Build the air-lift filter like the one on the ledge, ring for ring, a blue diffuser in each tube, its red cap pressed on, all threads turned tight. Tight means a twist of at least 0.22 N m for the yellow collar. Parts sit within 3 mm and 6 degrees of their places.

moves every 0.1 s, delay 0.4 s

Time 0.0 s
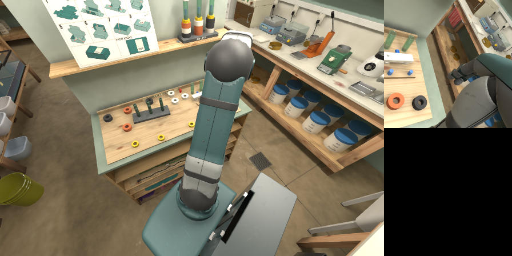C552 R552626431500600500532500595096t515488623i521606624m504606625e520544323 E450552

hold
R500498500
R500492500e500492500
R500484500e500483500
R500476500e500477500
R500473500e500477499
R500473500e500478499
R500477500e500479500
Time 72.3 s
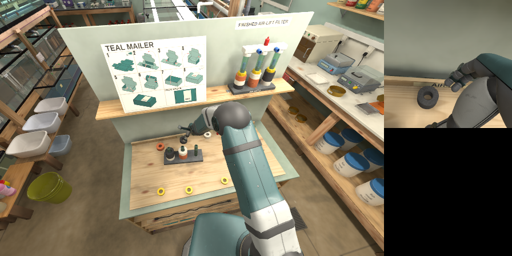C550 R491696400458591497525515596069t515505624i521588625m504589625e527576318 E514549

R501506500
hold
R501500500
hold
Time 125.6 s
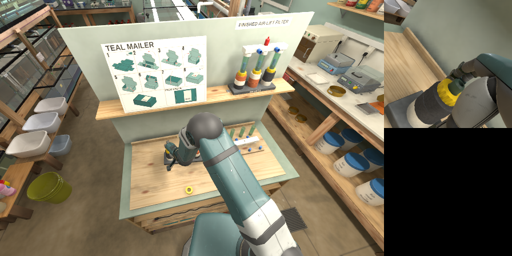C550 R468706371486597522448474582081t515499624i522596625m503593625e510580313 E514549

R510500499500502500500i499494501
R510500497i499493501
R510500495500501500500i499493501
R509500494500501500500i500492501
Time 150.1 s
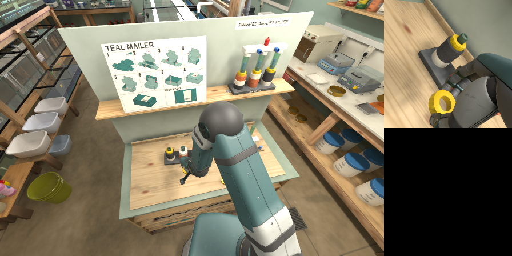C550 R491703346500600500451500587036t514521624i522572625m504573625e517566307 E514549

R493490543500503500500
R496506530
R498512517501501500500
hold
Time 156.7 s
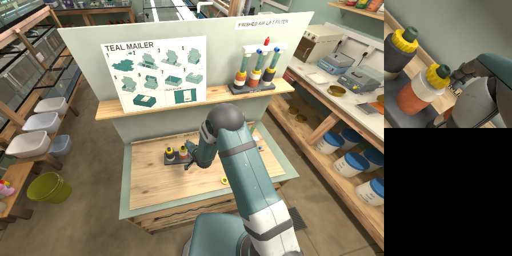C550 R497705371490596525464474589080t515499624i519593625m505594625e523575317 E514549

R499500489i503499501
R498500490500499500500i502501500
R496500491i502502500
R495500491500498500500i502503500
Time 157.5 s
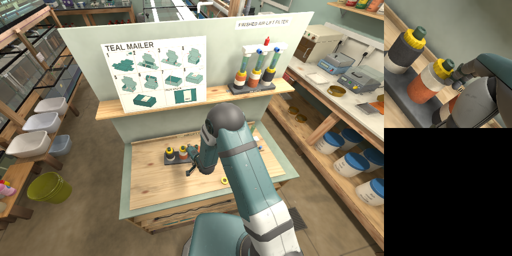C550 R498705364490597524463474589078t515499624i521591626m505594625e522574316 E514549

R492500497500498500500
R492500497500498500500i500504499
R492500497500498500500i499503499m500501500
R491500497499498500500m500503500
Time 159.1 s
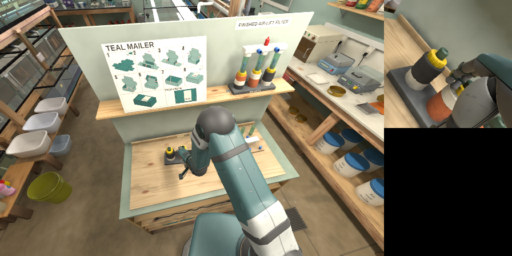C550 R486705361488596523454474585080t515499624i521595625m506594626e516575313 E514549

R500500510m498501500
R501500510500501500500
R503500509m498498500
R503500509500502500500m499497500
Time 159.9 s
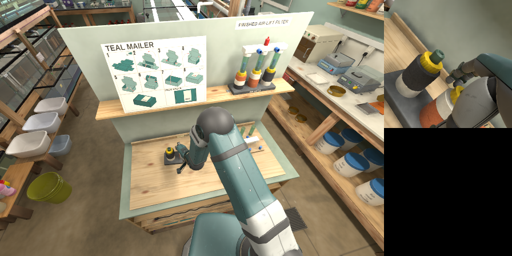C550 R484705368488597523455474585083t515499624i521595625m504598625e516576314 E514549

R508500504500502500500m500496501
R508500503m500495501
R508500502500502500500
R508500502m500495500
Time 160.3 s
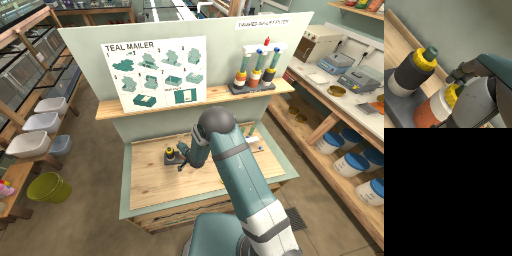C550 R486705371489597523457474587082t515499624i521595625m504597625e518577315 E514549

R508500503500502500500m499495500
R508500503i499498501m499495500
R509500502500502500500i499497501
R509499501500502500500i499496501
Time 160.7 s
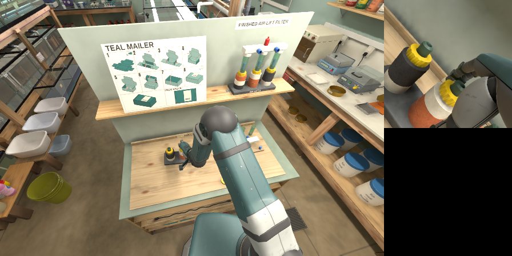C550 R488705372489597523459474587082t515499624i522596625m504596626e519577316 E514549

R509500500500502500500i499495501m501502500
R510500498500502500500i499494501
R510500497i499493501m501503500
R509500495500502500500i499492501
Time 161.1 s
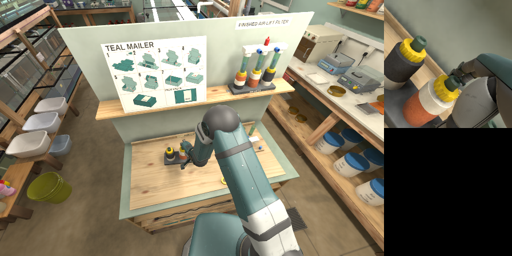C550 R491705373490597524461474588081t515499624i522598625m503591626e520577316 E514549

R508500493i499492501
R507500492i500492501
R506500491i501492501
R505500490500500500500
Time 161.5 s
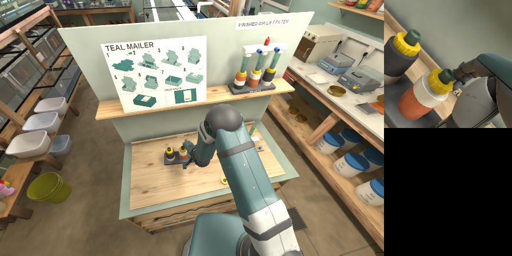C550 R494705373490597524463474589082t515499624i521597625m504594626e522576317 E514549

Ri502494501
hold
Ri502498500
hold
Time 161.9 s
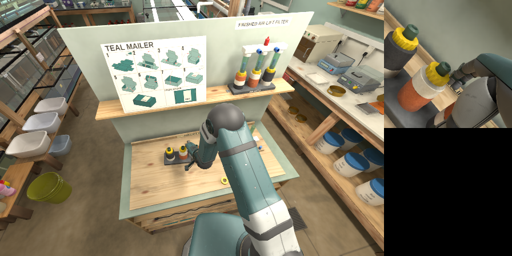C550 R497705370490597524464474590079t515499624i519592626m504594626e523575317 E514549

R499500497i503500500
R500501494
R501501491i503501500
R500500490
R498500489i502501500
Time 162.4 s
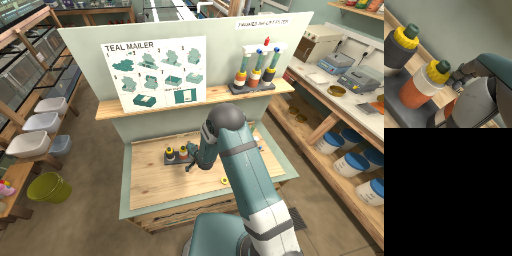C550 R498705370490597524465474590078t515499624i520590626m504594626e523575317 E514549

R497500489500498500500
R495500489i502502500
R493500490500497499500i502502500
R492500492
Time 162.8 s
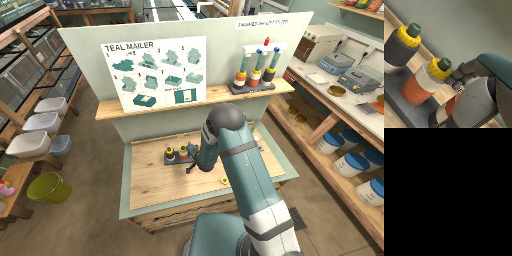C550 R499705367490597524464474590079t515499624i521592625m504594626e523575317 E514549

R491500494500497500500i502503500
R491500495
R491500496500498500500i501504500
R491500497500498500500
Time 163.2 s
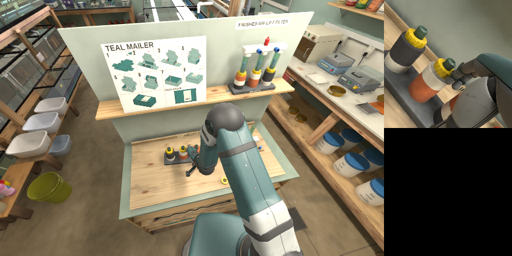C550 R498706364490597524463474589079t515499624i521592626m504594626e522575316 E514549

R491500497500498500500
R491500497500498500500i500503499
R490500497500497500500i499503499
R490501497i499500499m501504499
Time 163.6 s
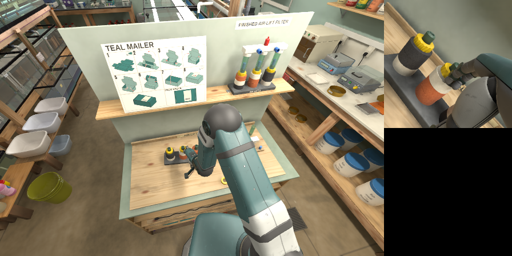C550 R495706361489597523460474588080t515499624i523593626m504594626e520575315 E514549

R489501499500497500500i499498500m501506499
R489501500
R488501502500498500500m501508500
R489501504500498500500m501509500
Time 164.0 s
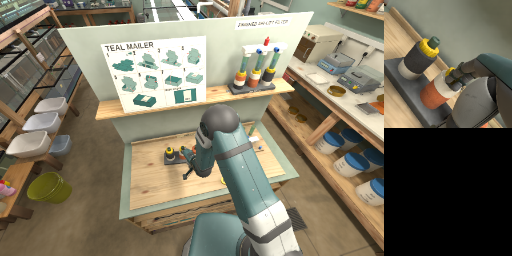C550 R492705360488597523458474587079t515499624i522596625m503590626e518575315 E514549

R490501506m501510500
R491500508499499500500m500511500
R492500509m499510500
R494500510m498508500
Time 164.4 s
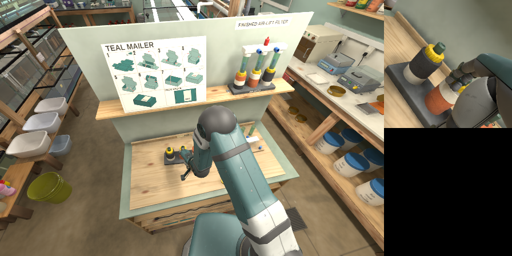C550 R488706360488596523456473586078t515499624i522594625m504590625e516575314 E514549

R496500510500500500500
R497500510m497503500
R499500510m497501500
R500500510500501500500m497499500
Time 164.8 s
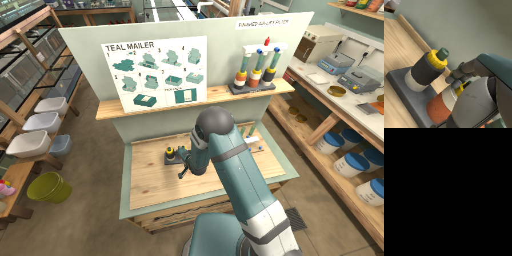C550 R485706362488597523454474585081t515499624i522594625m506596625e516575314 E514549

R502500509m499497500
R503500508500501500500m499496500
R505500508500502500500m499495500
R506500507m500495500
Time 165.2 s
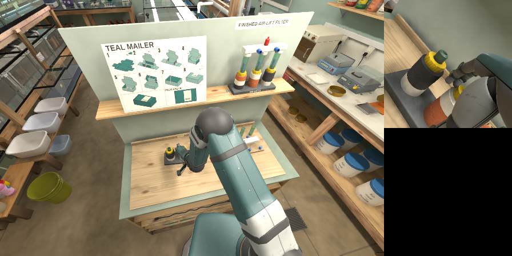C550 R483706366488597523454474585084t515499624i522594625m504601625e515576314 E514549

R506500506500502500500
R507500505500502500500m500496500
R508500504500502500500m500496500
R509500503500502500500m500495500
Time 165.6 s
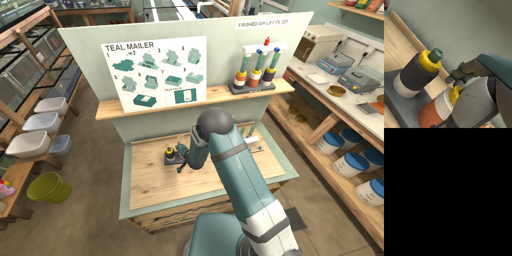C550 R484706369488597523456474586082t515499624i522594625m503598625e516577315 E514549

R508500502
R508500502500502500500
R508500503m499495500
R509500503500502500500i499499500m499495500
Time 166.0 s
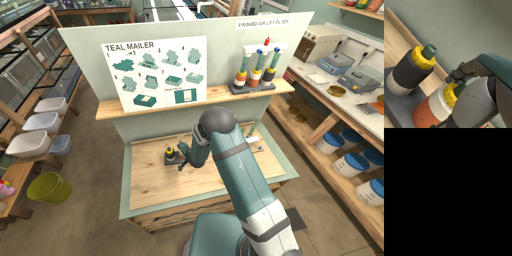C550 R486706372489597523458474587081t515499624i522594625m504596625e518577316 E514549

R509500502500502500500
R509500501500502500500i498497501m500498500
R509500500500502500500m501502500
R510500499500502500500i499495501m501503500
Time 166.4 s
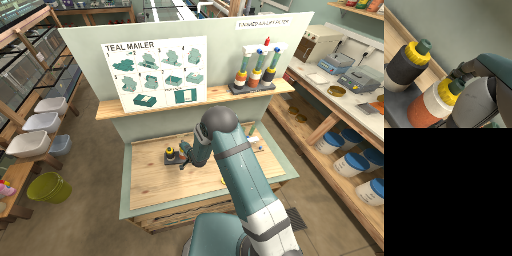C550 R489706373489597524459474588081t515499624i522596625m504594625e519577316 E514549

R510500497500502500500i499494501
R510500495i499493501m500502500
R509500494500501500500
R508500493500501500500i500492501
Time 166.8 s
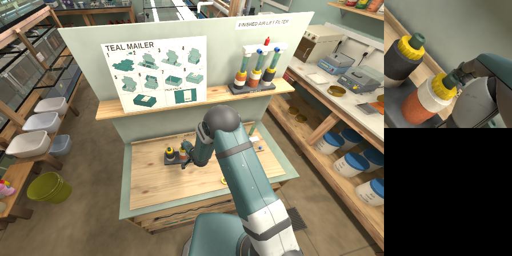C550 R492706374490597524462474589081t515499624i521598625m504592625e521577317 E514549

R507500491i501493501
R505500490
R504500489500500500500i502495500
R503500489
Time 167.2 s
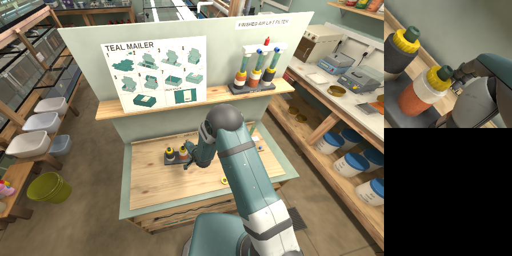C550 R495706373490597524463474589081t515499624i520596625m504594625e522576317 E514549

R501500489
R499500490500499500500i502500500
R499500493
Ri502502500
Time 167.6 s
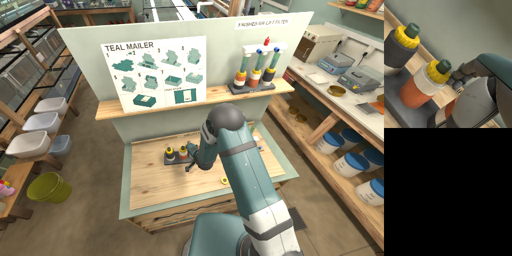C550 R498706369490597524464474590079t515499624i520592626m504594625e523576317 E514549

Ri502503500
hold
Ri501504500
R497500497500499500500i501505500
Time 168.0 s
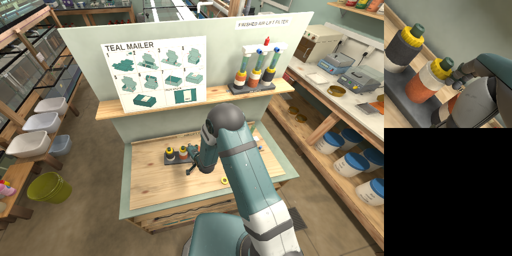C550 R498706366490597524464474590078t515499624i521590625m504594625e523575317 E514549

R496500493500498500500
R494500492i501505500
R493500493500498500500i502505499
R492500494500498500500
R491500495500497500500
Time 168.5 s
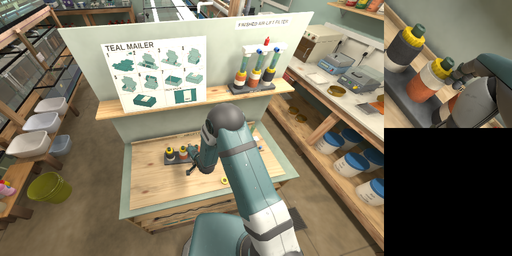C550 R498706365490597524464474589079t515499624i521592626m504594625e522575316 E514549

R491500497
R491500498500498500500i501504499
R492500497500498500500
R492500497501498500500
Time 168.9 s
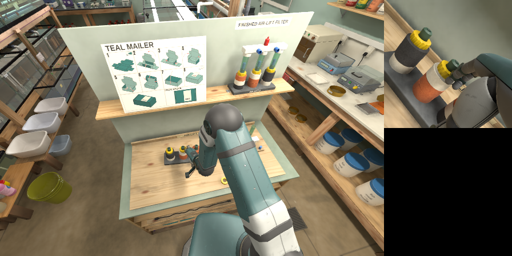C550 R496706362489597523462474589080t515499624i521593626m504594625e521575316 E514549

R491500497500498500500
R490500497500498500500i500502500
R490500498500497500500i499498501m502504500
R489501500i499497501
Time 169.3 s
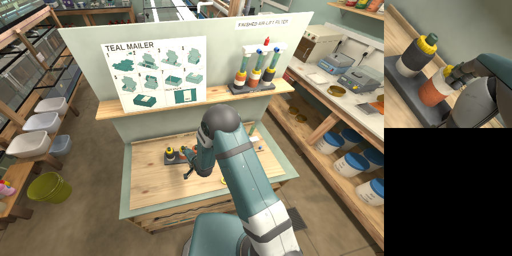C550 R494706361489597523459474588080t515499624i522595625m503593625e519575315 E514549

R489501502500498500500m502505500
R489500503499498499500m501507500
R490500505499498499500
R490500506m499508500
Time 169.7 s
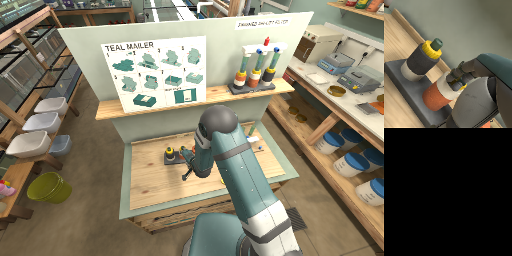C550 R490706360488596524457474586080t515499624i522597625m504591625e517575314 E514549

R492501507m499508500
R493501509m498508500
R495500509500500500500
R496499510m497505500
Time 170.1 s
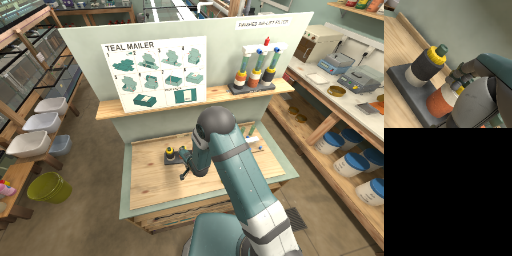C550 R487706360488597523455474585079t515499624i522595626m506591625e516575314 E514549

R498499510m497503500
R499500510m498501500
R501500510500501501500m498500500
R502500510500502501500m499499500
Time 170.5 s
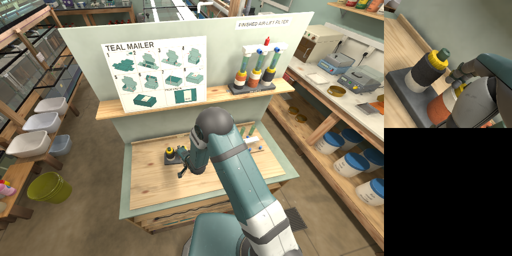C550 R484706363488597523454474585082t515499624i522595626m506597625e515576314 E514549

R504500509m499498500
R505500508500502500500m499498500
R506500507m499497500
R506500506500502500500m499497500
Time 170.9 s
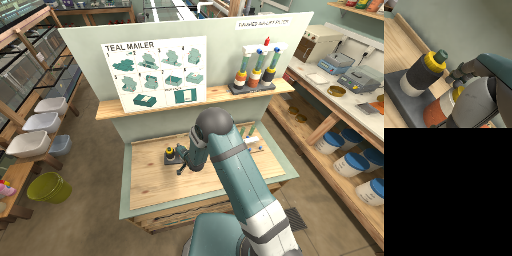C550 R483706367488597523455474585083t515499624i522595626m504598625e516577314 E514549

R507500505m500496500
R508500504500502500500
R508500503m500495500
R508499502500502500500
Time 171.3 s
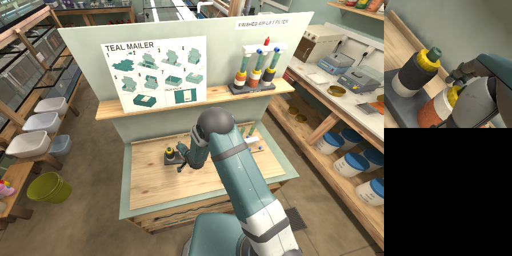C550 R485706370488597523457474586082t515499624i522595626m504597625e517577315 E514549

R508499502m499495500
R507500503m499494500
R504500505500501500500i499498500
R502500506
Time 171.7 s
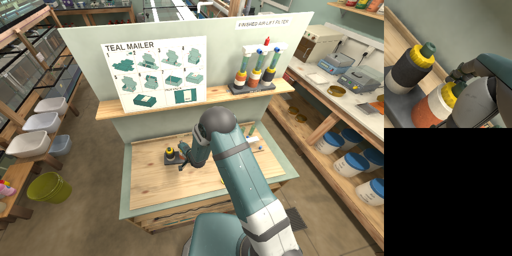C550 R487706372489597523458474587082t515499624i522595626m504597625e518577316 E514549

R498500503m500497499
R496500499500499500500m501501500
Rm501503500
R499499499
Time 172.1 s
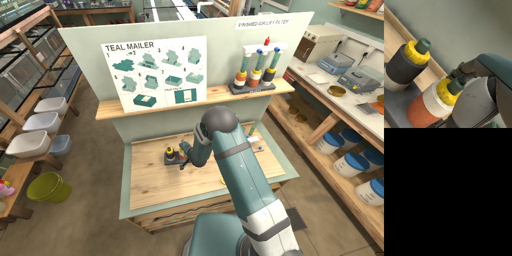C550 R489706374489597523460474588080t515499624i521595625m503592625e519578317 E514549

Rm500502500
hold
Rm500501500
R503500498500501500500
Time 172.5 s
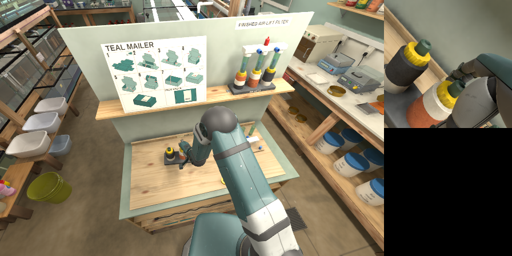C550 R488706374489597523459474587079t515499624i521594625m504592625e519578316 E514549

R507500498
R508500499500501500500
R508500501500502500500i500499500
R508500501
R509500501
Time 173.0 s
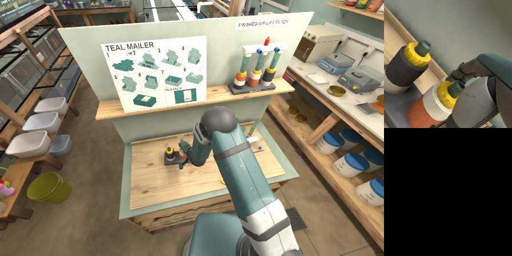C550 R488706373489597523459474588080t515499624i521594625m504594625e519577316 E514549

R509500500500502500500i498495501
R510500499
R510500497500502500500i498493501
R509500496i499493501
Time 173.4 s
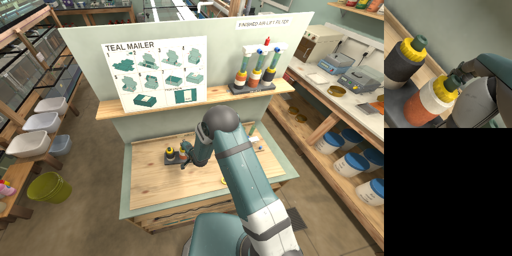C550 R491706373490597523461474588082t515499624i522598625m504594625e520577317 E514549

R508500494500501500500
R507500493i500493501
R506500492i501493501
R505500491500500500500
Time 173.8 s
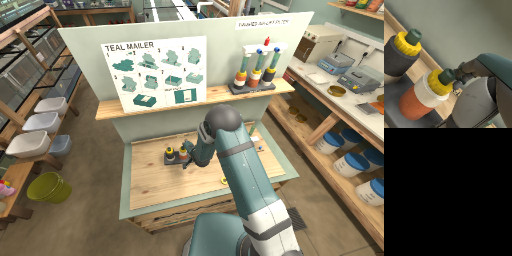C550 R494706373490597524463474589082t515499624i521598625m504594625e522577317 E514549

R504500490i502492501
R502499490
R501500490i502497501
R499500490
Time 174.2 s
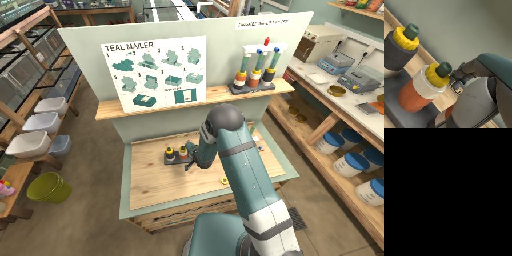C550 R497706371491597524464474590081t515499624i519595625m504594625e523576317 E514549

R498500490500499500500i501502500
R498500491i502502500
R501500494i502503499
R504500498i501504499
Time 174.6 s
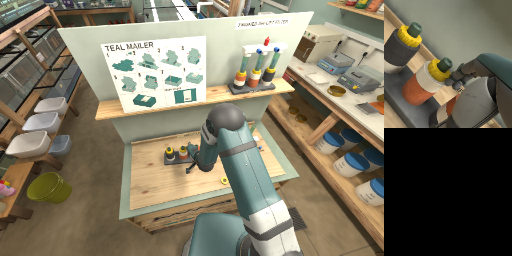C550 R498706368490597524464474590078t515499624i521589626m504594625e523576317 E514549

R505500509500502500500i499503499
R503500520
R495500525i499501500
R488499523500499500500
